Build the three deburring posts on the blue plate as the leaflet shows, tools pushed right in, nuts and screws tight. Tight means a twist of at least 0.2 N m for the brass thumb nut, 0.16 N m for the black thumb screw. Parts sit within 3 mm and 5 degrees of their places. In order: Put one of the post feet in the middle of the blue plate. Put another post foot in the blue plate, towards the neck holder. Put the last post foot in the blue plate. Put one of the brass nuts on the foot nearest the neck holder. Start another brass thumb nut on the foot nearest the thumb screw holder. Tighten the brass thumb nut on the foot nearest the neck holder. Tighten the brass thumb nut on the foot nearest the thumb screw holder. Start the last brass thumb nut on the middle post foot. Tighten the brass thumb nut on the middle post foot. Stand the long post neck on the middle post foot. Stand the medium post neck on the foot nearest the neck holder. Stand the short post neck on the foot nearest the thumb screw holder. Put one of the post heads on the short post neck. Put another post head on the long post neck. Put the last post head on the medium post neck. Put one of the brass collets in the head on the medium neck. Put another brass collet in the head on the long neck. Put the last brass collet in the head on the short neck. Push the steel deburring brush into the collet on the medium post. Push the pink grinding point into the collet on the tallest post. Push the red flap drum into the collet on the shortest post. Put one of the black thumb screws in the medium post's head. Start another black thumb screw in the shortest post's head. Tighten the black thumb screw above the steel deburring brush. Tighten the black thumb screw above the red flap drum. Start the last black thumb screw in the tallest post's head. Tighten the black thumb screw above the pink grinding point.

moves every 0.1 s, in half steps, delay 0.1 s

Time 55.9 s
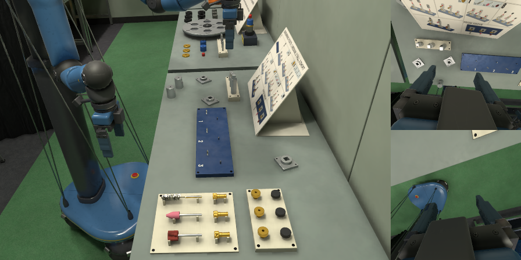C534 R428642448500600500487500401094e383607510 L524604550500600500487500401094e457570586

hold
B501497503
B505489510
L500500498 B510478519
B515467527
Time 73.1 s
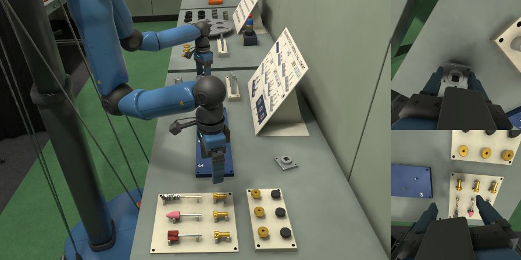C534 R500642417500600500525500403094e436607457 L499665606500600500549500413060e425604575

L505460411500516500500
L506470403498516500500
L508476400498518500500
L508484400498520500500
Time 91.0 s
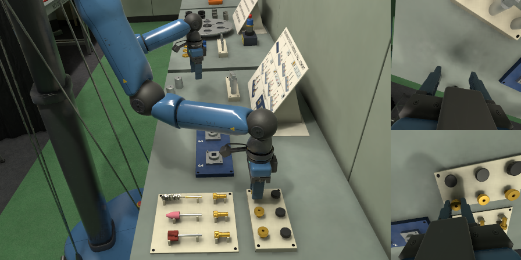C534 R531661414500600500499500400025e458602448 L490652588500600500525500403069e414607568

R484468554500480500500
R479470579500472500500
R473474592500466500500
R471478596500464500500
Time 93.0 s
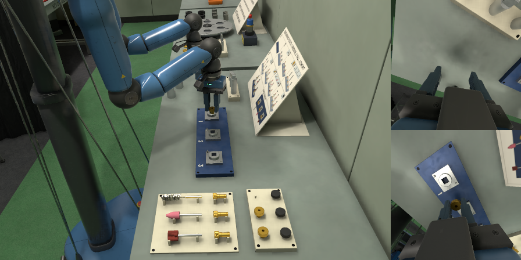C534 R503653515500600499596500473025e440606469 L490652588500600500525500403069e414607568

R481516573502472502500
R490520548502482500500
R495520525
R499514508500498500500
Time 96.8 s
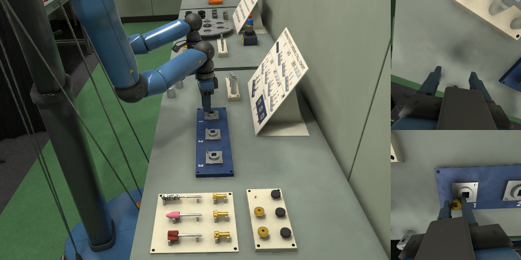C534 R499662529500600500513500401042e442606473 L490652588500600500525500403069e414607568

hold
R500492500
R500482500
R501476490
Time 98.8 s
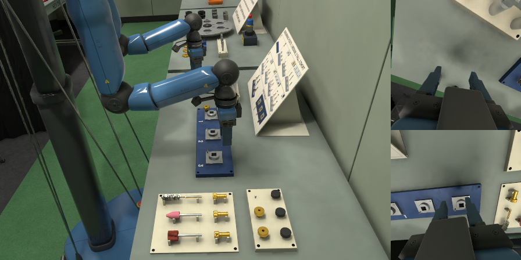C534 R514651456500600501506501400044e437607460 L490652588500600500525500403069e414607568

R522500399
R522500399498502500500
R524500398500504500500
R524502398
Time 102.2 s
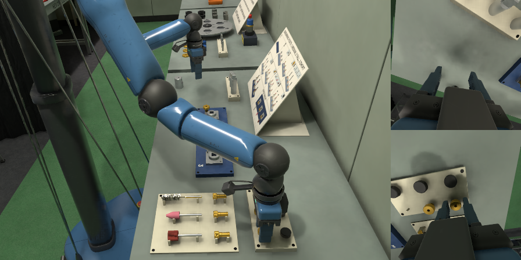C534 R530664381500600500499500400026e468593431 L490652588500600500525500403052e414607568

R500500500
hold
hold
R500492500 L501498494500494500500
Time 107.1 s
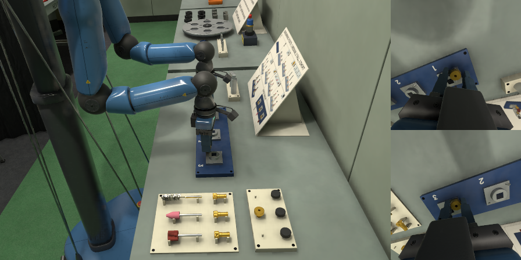C534 R498661464500600500518500598025e418606460 L500661529500600500556500583026e425604557

L500498500
R500500500 L500498500500508500500
R500504500 L500498500500550500500
R500506500500508500500 L500498500500594500500
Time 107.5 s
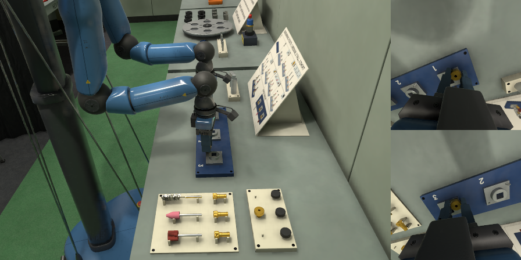C534 R498661464500600500518500598025e418606460 L500661529500600500562500578025e425604557

R500504500500550500500 L500498500500612500500
R500504500500594500500 L500498500500616500500
R500504500500614500500 L500498500500618500500
R500504500500618500500 L500498500500618500500
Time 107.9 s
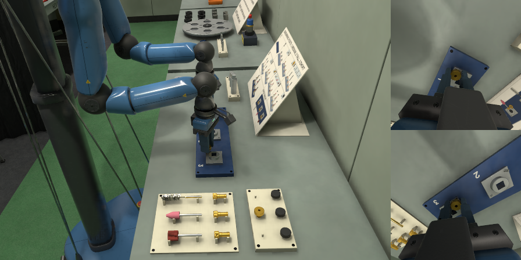C534 R498661464500600500561500579025e418606460 L499661529500600500600500505025e425604557

R500504500502618500500 L500498500500616500500
R500504500502618500500 L500498500500616500500
R500502500500618500500 L500498500500618500500
R500502500500618500500 L500498500500618500500
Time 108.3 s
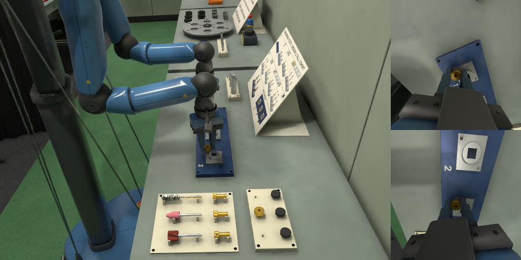C534 R498661464500600500600500502025e418606460 L499661529500600500567500425025e425604557

R500502500500618500500 L500498500500616500500
R500502500500618500500 L500498500500616500500
R500502500500618500500 L500498500500618500500
R500502500500618500500 L500498500500618500500
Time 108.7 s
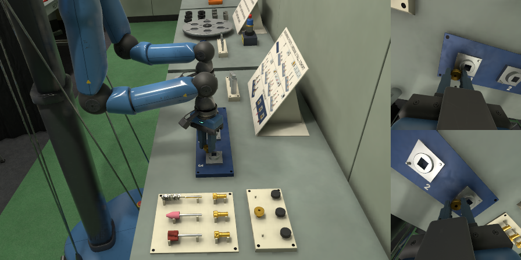C534 R498661464500600500564500423025e419606460 L499661529500600500484500401025e425604557

R500502500500618500500 L500498500500618500500
R498502500500618500500 L500498500500618500500
R498502500500618500500 L500498500500616500500
R498502500500618500500 L500498500500616500500
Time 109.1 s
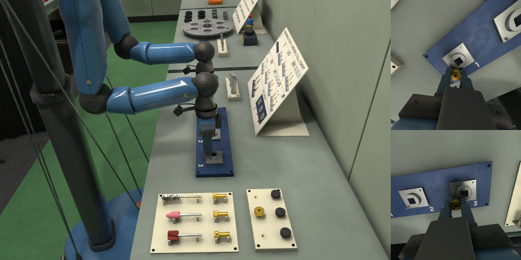C534 R498661464500600500480500402025e419606460 L499662529500600500413500451025e425604557

R498502500500618500500 L500498500500618500500
R500502500500618500500 L500498500500618500500
R500502500500618500500 L500498500500618500500
R500502500500616500500 L500498500500618500500
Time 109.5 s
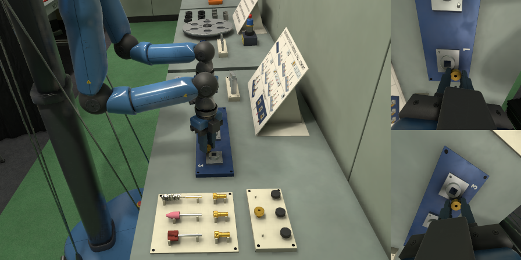C534 R498661464500600500411500455025e419607460 L500662529500600500407500538025e425604557

R500502500500616500500 L500498500500616500500
R500502500500618498500 L500498500500616500500
R500502500500618498500 L500498500500618500500
R500502500500616500500 L500498500500610500500
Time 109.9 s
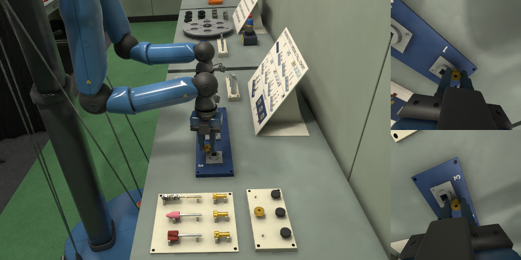C534 R498661464500600500409500541025e419606460 L500662529500600500471500596025e425604557

R500502500500618500500 L500498500500568500500
R500502500500610500500
R500502500500568500500
L500498500500500500500
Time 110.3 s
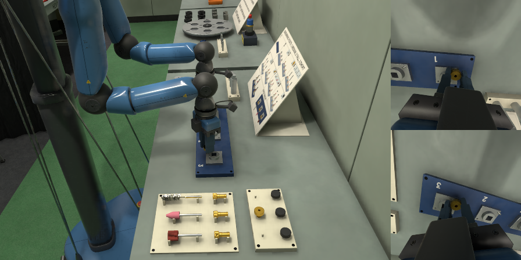C534 R498661464500600500468500595025e419606460 L500662529500600500512500599025e425604557

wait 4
L500496500
hold
hold
R500502500500500500510 L500496500500500500510
R500502500500500500507 L500496500500500500507
hold
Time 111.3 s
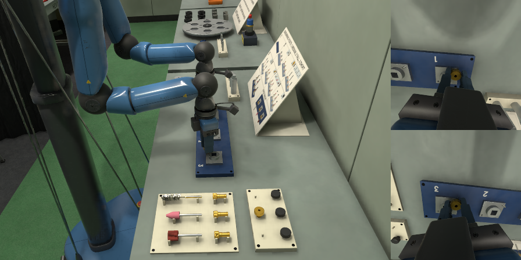C534 R498661464500600500472500596025e419606460 L500662529500600500512500599025e425604557

hold
hold
hold
R500500500500474498500 L498500500500474500500
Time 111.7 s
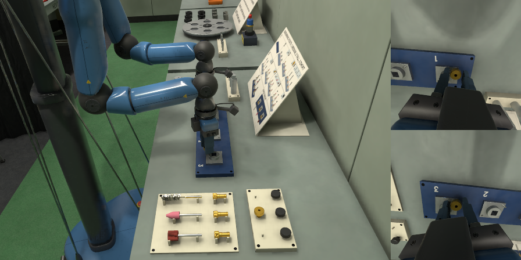C534 R498662464500600500472500596032e419606460 L500661529500600500512500599032e425604557

R500498500500428498500 L500500500500428500500
R500498500500396500500 L500500500500396500500
R500500500500386500500 L500500500500384500500
R500500500500386500500 L500500500500382500500
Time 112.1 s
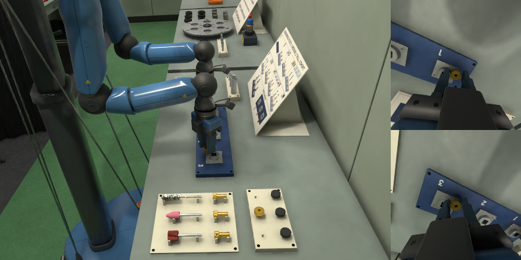C534 R498662464500600500424500565032e418606460 L500661529500600500455500589032e425604557

R500500500500388500500 L500500500500384500500
R500498500500386500500 L500500500500384500500
R500498500500386500500 L498500500500384500500
R500500500500386500500 L498498500500384500500
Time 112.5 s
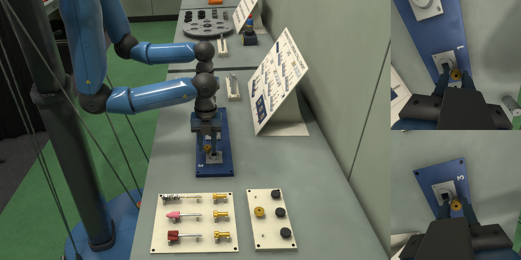C534 R498662464500600500401500484032e418606460 L500661529500600500402500522032e425604557

R500500500498386500500 L500498500500384500500
R500500500498386500500 L500500500500384500500
R500500500500386500500 L500500500500384500500
R500500500500386500500 L500500500498384500500
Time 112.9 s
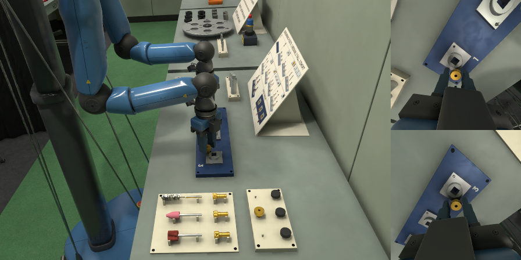C534 R498662464500600500449500414032e418606460 L500661529500600500422501438032e425604557

R498498500500388500500 L500500500498384500500
R498498500500388500500 L500500500500384502500
R500500500500386500500 L500500500500386502500
R500500500500386500500 L500498500500384500500
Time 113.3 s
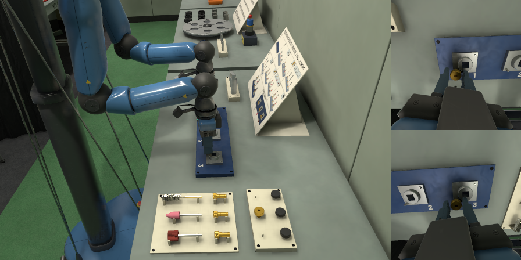C534 R498661464500600500532500405032e418606460 L500661529500600500498500400032e425604557

R500500500500388500500 L498498500500384500500
R500500500498386500500 L500500500500384500500
R500498500498386500500 L500500500500384500500
R500498500500386500500 L500500500500384500500
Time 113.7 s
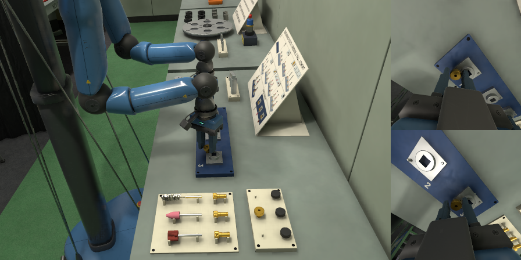C534 R498662464500600500593500463032e419606460 L500661529500600500576500435032e425604557

R500500500500386500500 L500500500500384500500
R500500500500386500500 L500500500500410500500
R500500500500386500500 L500498500500458500500
R500498500500412500500 L498498500500490500500
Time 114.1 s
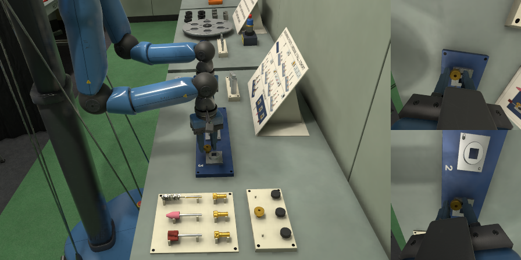C534 R498662464500600500588500547032e419606460 L500661529500600500600500502032e425604557

R500498500500458500500
L500500500
hold
hold
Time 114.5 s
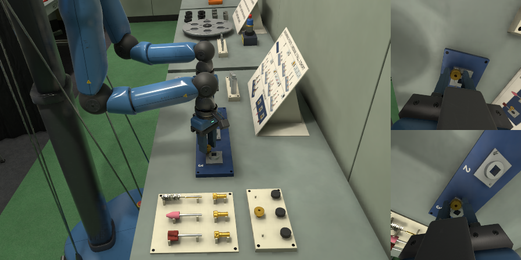C534 R498661464500600500571500571032e419607460 L500661529500600500600500504032e425604557

R498500500500502500468 L500500500500500500468
hold
R500500500
hold
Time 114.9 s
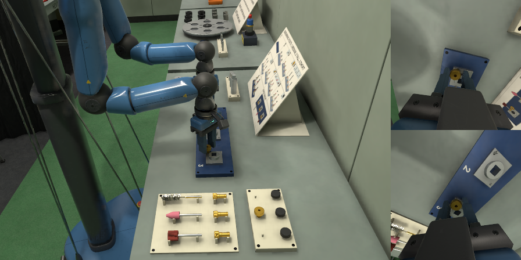C534 R498661464500600500571500570032e419606460 L499661529500600500600500504025e425604557

hold
hold
R500500500500526500500 L500500500500526500500
R500500500500572500500 L500500500500574500500
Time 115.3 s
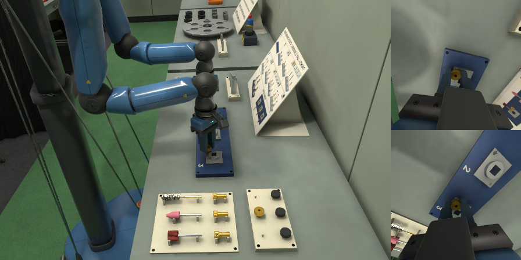C534 R498661464500600500576500564023e419606460 L499661529500600500600500496024e425604557

R500500500500604500500 L500500500500606500500
R500500500500612500500 L500500500500616500500
R500500500500614500500 L500500500500618498500
R500500500500616500500 L500500500500618500500
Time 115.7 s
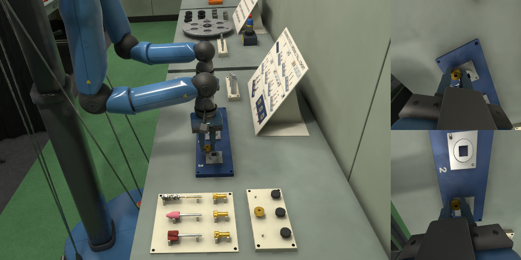C534 R498661464500600500599500488023e419606460 L499661529500600500563500422024e425604557

R500500500500616500500 L500500500500618500500
R500500500500614500500 L500500500500616500500
R500500500500614500500 L500500500500618500500
R500500500500616500500 L500500500500618500500
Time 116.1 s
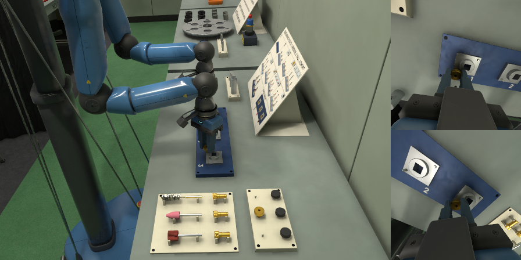C534 R498661464500600500554500416023e419606460 L499661529500600500479500402024e425604557

R500500500500616500500 L500500500500618500500
R500500500500614500500 L500500500500616500500
R500500500500614500500 L500500500500616500500
R500500500500616500500 L500500500500618500500
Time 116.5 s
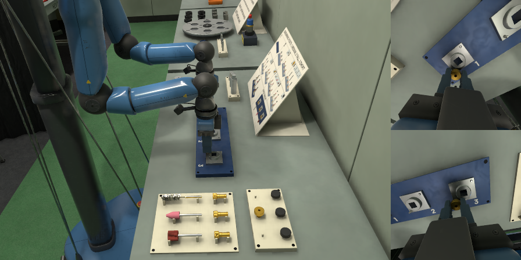C534 R498662464500600500459500409023e419606460 L499661529500600500406500466024e425604557

R500500500500616500500 L500500500500618500500
R500500500500614500500 L500500500500618500500
R500500500500614500500 L500500500500618500500
R500500500500616500500 L500500500500618500500
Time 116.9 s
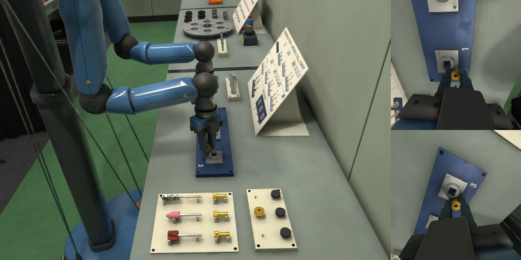C534 R498662464500600500407500462023e419606460 L499661529500600500409500542024e424604557

R500500500500616500500 L500500500500618500500
R500500500500616500500 L500500500500616500500
R500500500500614500500 L500500500500616500500
R500500500500614500500 L500500500500618500500
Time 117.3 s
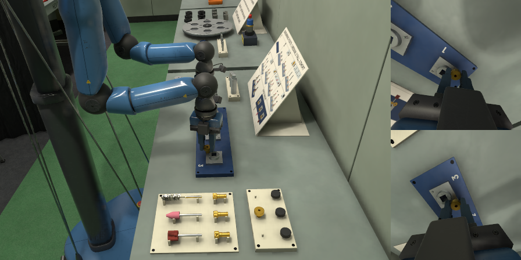C534 R498662464500600500412500547023e419606460 L499661529500600500476500597024e425604557

R500500500500616500500 L500500500500592500500
R500500500500616500500 L500500500500544500500
R500500500500588500500
R500500500500542500500
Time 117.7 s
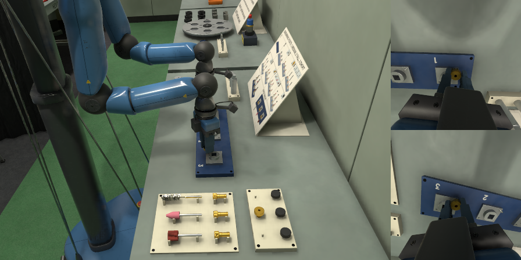C534 R498662464500600500472500596023e419606460 L499661529500600500518500598024e425604557

hold
hold
R500500500500500500500
hold
hold
L500502500
hold
hold
R500500500500500500510 L500502500500500500510
R500500500500500500508 L500502500500500500507
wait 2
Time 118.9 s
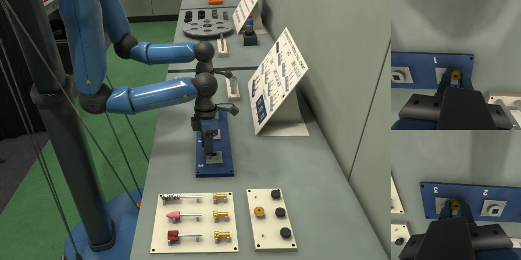C534 R498662464500600500477500597023e419606460 L499661529500600500517500598024e425604557

hold
hold
hold
hold
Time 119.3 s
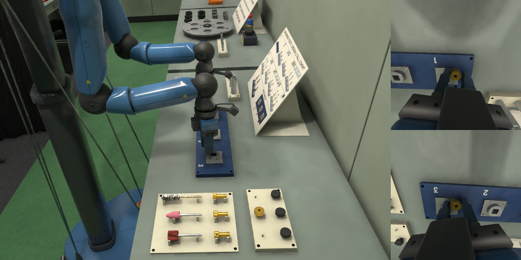C534 R498662464500600500477500597031e419607460 L499662529500600500517500598031e425604557

R500498500500474500500 L500498500500474500500
R500498500500428500500 L500498500500426500500
R500500500500396500500 L500500500500394500500
R500500500500386500500 L500500500500384500500
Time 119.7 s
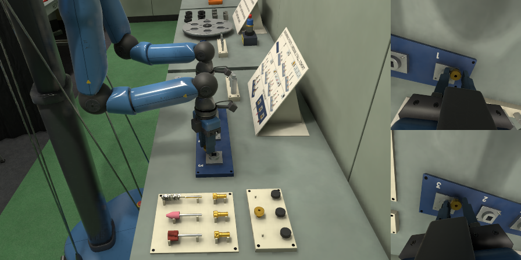C534 R498662464500600500436500576031e419606460 L500662529500600500470500595031e425604557

R500500500500384500500 L500500500500382500500
R500500500500384500500 L500500500500382500500
R500500500500386500500 L500500500500382500500
R500500500500386500500 L500498500500382502500
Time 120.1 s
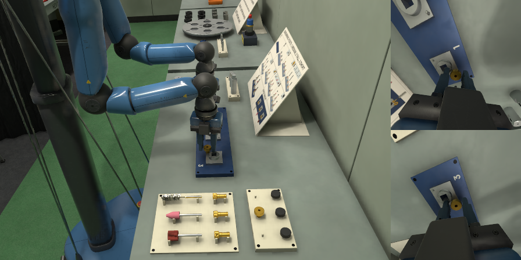C534 R498662464500600500401500488031e419606460 L500662529500600500403500525031e424604557

R498500500500386500500 L500498500500384502500
R498500500500384500500 L500500500500384500500
R500498500500384500500 L500500500500382500500
R500498500500384500500 L500500500500382500500
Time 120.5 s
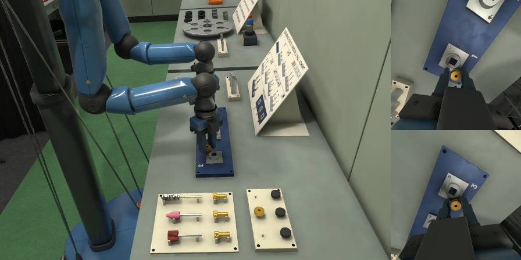C534 R498662464500600500437500422031e418606460 L500662529500600500414500450031e425604557

R500500500500386500500 L500500500500382500500
R500500500500386500500 L498500500500384500500
R500500500500386500500 L500498500500384500500
R500500500500386500500 L500498500500382500500
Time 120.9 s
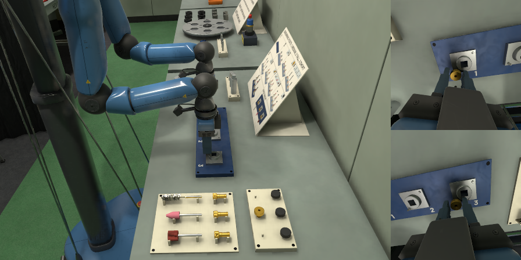C534 R498662464500600500519500402031e418606460 L500662529500600500485500401031e425604557

R500500500498384500500 L500500500500382502500
R500498500498384500500 L500500500500382502500
R500498500500386500500 L500500500500382500500
R500500500500386500500 L498500500500382500500
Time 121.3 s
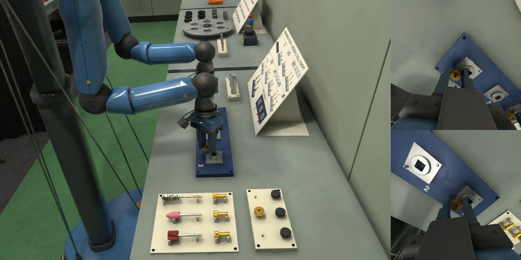C534 R498662464500600500588500452031e419606460 L500662529500600500568500427031e425604557

R500500500500386500500 L498500500500384500500
R500500500500384500500 L500498500500384500500
R500500500500384500500 L500498500500410500500
R500500500500386500500 L500500500500456500500
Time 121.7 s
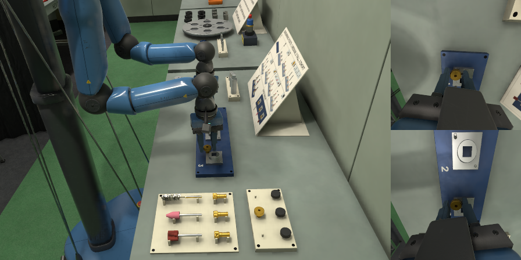C534 R498662464500600500593500537031e419606460 L500661529500600500600500499031e425604557

R500498500500412500500
R500498500500458500500
hold
R498500500
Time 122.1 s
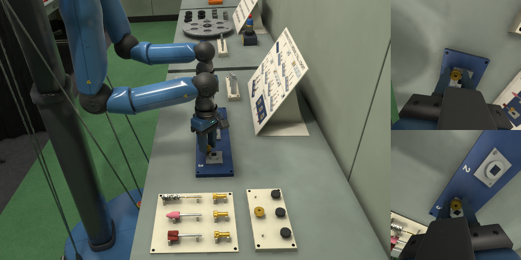C534 R498662464500600500571500571031e419607460 L500662529500600500600500504031e425604557

hold
R500500500500500500469 L500498500500500500469
hold
hold
hold
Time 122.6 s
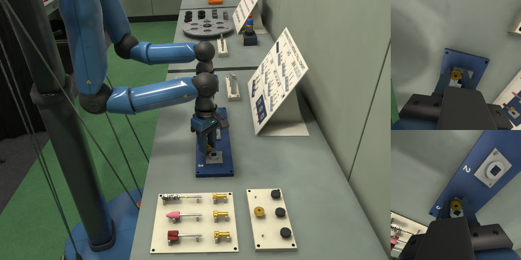C534 R498662464500600500571500571031e419607460 L500661529500600500600500504028e425604557

hold
hold
hold
hold
R500500500500526500500 L500500500500528500500
